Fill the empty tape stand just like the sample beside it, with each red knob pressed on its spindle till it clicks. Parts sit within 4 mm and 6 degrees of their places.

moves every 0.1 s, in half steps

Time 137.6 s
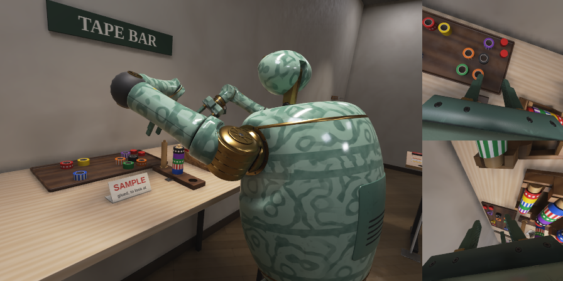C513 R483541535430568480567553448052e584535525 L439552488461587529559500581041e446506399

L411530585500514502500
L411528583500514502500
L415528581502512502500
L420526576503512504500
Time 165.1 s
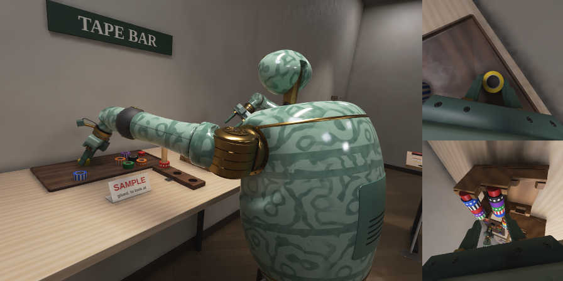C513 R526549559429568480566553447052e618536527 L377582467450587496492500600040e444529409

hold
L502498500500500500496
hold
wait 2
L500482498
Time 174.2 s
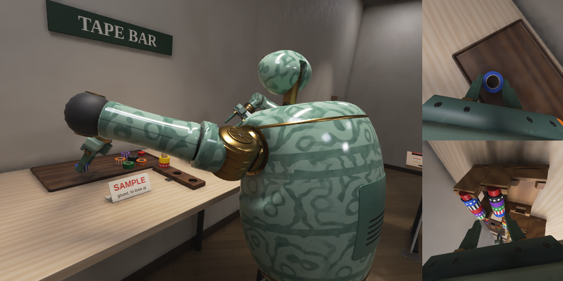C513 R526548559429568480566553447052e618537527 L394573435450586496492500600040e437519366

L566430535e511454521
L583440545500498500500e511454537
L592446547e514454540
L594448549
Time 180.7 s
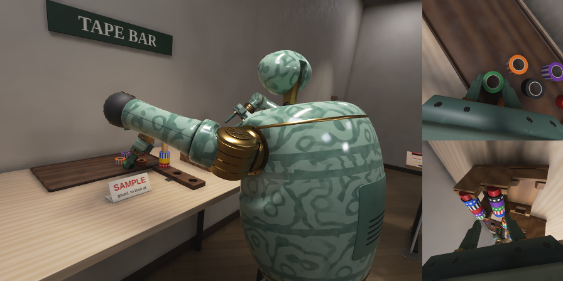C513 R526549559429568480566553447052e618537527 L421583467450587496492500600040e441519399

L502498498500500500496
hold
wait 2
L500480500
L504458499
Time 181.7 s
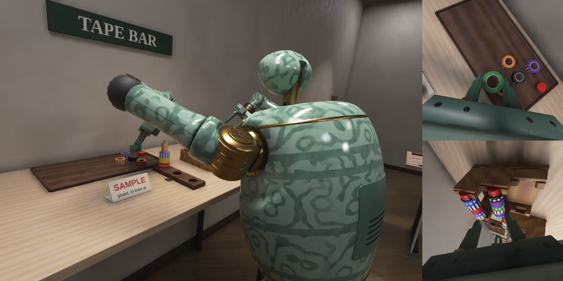C513 R526549559429568480566553447052e618537527 L431561467450587497493500600040e444507398

L583402500
L589414499
L593448501
L591484499
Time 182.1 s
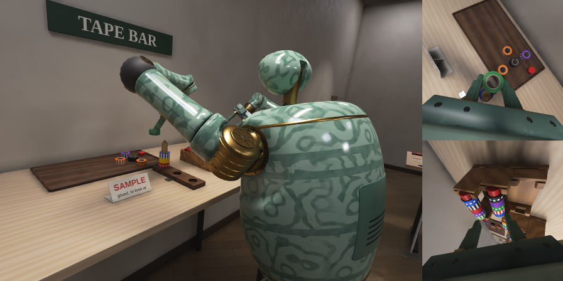C513 R526548559429568480566553447052e618537527 L450546467450586496492500600040e451496400

L567504501
L542510500
L520508499
hold
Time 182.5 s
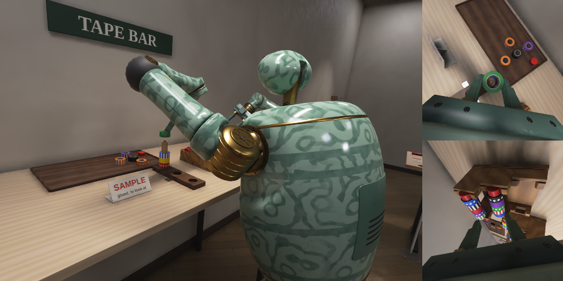C513 R526549559429568480566553447052e618537527 L457548467450587496492500600040e454495404

hold
hold
hold
L502512498
L504526497
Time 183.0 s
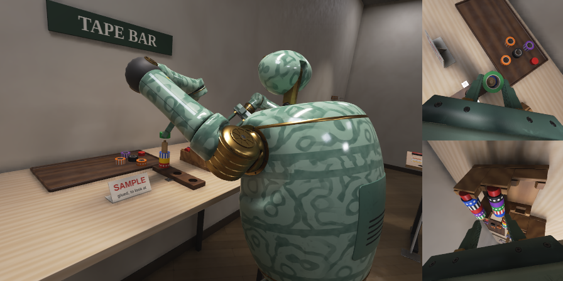C513 R526548559429568480566553447052e618537527 L458550467450587496492500600040e453495404

L502532498
L500534498
L502542498
L502548498
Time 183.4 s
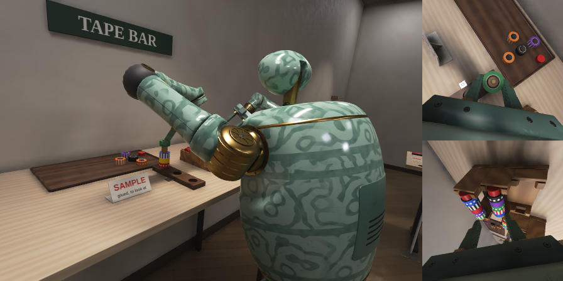C513 R526549559429568480566553447052e618537527 L458558466450587496492500600040e451500405

L502540500
L502528500
L502514498
L500504498500500500510
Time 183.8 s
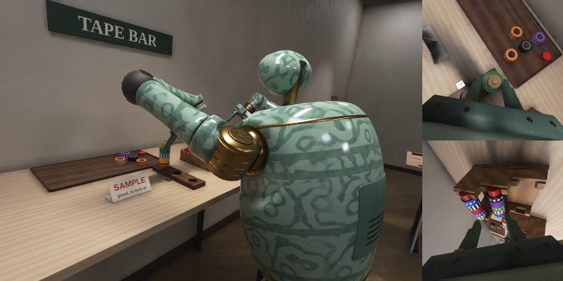C513 R526549559429568480566553447052e618537527 L458564467450587496492500600040e450504407

hold
hold
hold
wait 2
L504482499
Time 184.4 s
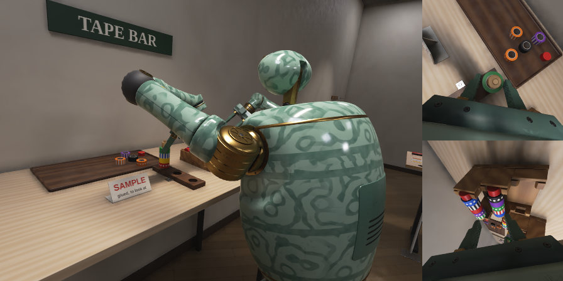C513 R526549559429568480566553447052e618537527 L457563467450587495492500600050e450504406

L506460499
L506426501500502500500
L499406508500504500500
L466430527500510498500
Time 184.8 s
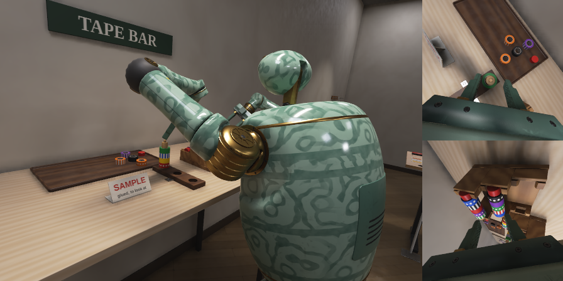C513 R526548559429567480566553447052e618537527 L458548468450587497494500600050e453496405

L428476547500518498500
L405520558500522498500
L399542559500524500500
L399552557500524502500
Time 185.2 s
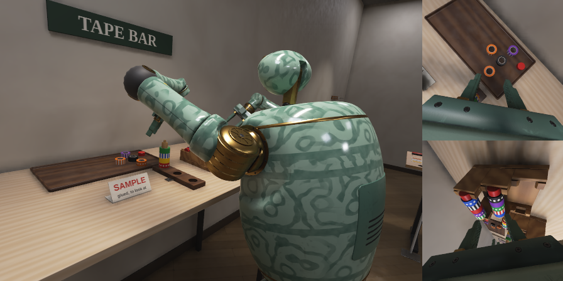C513 R526549559429568480566553447052e618537527 L438552481452588504510501599050e452501406

L399556557502524502500
L399556557502524502500
L401554555502524502500
L412550551501522504500
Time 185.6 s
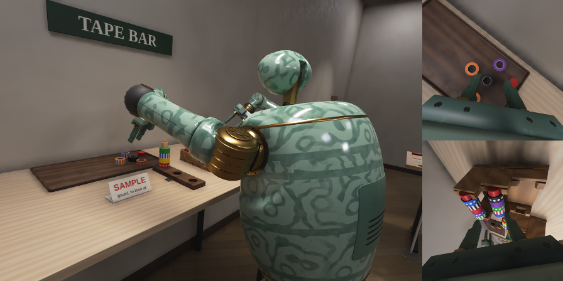C513 R526549559429568480566553447052e618537527 L417563493454588513527500596050e450513413

L423544543501518504500
L446530532503512504500
L466518519502508502500
L485508508
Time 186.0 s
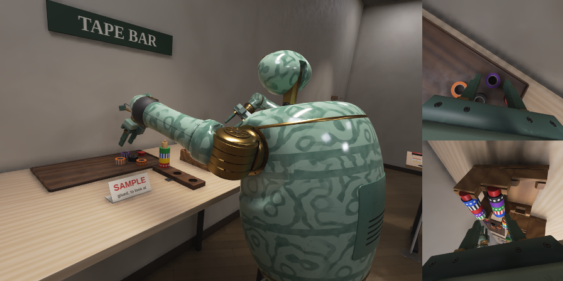C513 R526549559429568480566553447052e618537527 L407569499454587517534500594050e452521420

L496504503500502502500
hold
L500500498
hold
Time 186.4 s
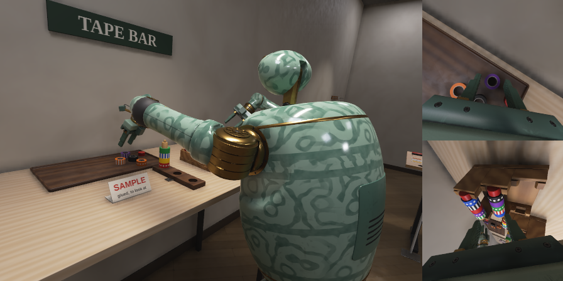C513 R526549559429568480566553447052e618537527 L407569499453587517535500594050e452522420

hold
hold
L500512502
L501528504
L503546504
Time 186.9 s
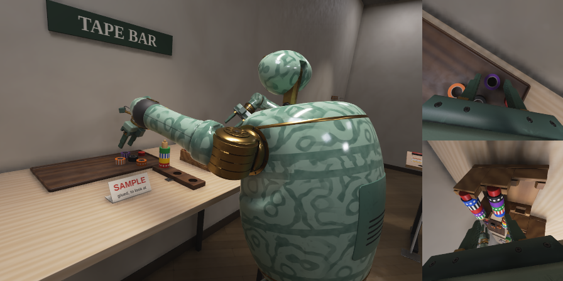C513 R526549559429568480566553447052e618537527 L407572500453587517535500594050e453524421

L503554504
L502546502
L502530500
L502514498
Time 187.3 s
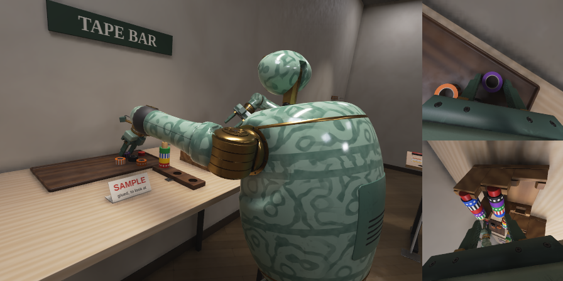C513 R526549559429568480566553447052e618537527 L407582501453587517535500594050e452529421

L502506498500500500487
L500498498
hold
L500496500
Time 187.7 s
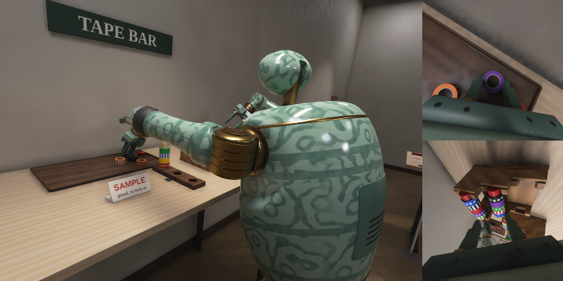C513 R526549559429568480566553447052e618537527 L407582501453587517535500594041e452529421

L500496500500500500496
hold
hold
L502482498
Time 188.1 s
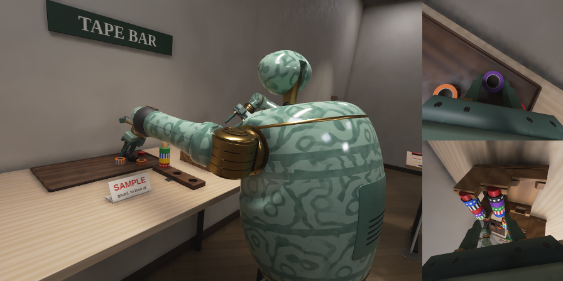C513 R526549559429568480566553447052e618537527 L407582501453587517535500594041e452529422

L504464497
L518440487
L537424477
L559422461502500500500
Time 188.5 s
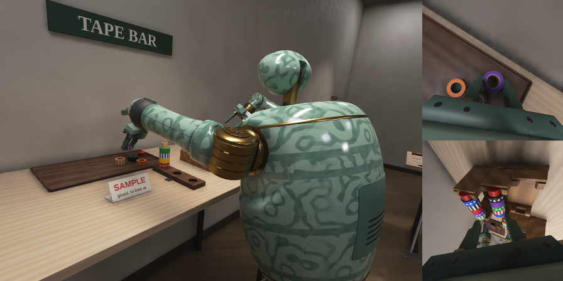C513 R526549560429568480566553447052e618537527 L411571498453587517535500594041e450521417

L575430449
L583436444
L585438443
L587438443
